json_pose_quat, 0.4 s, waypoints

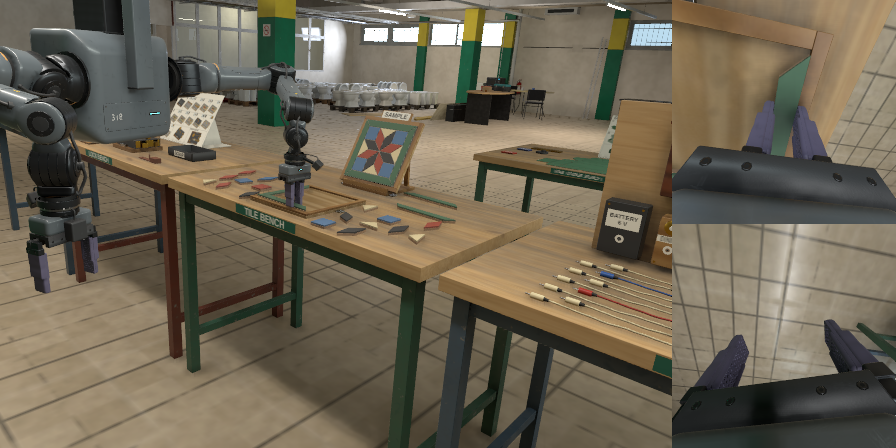R 332 -450 55, 0 0 -100, 0 100 0, 94. L 388 332 30, 0 0 -100, -34 -94 0, 26. Base. Camera 1143 -1071 460, -38 88 -30, 91 41 5
{"right": {"position": [0.332, -0.450, 0.055], "rotation": [0.000, 0.000, 1.000, 0.000], "gripper": 0.094}, "left": {"position": [0.388, 0.332, 0.030], "rotation": [0.001, -0.985, 0.173, 0.002], "gripper": 0.026}, "base": [0.000, 0.000, 0.000]}

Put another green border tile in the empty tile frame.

{"left": {"position": [0.388, 0.331, 0.029], "rotation": [0.000, -0.985, 0.173, 0.000], "gripper": 0.040}}
